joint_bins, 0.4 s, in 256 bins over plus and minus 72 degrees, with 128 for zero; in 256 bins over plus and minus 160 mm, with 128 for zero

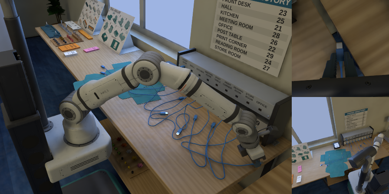R joints 51 49 71 17 38 -37, 564 -560 22, 38 -18 -91, -43 -90 0, 14. Torso joints 353. Base. Camera -147 -878 745, 45 71 -55, 84 -54 0

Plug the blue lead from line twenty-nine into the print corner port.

128 116 132 129 138 124 0 128 128 128 128
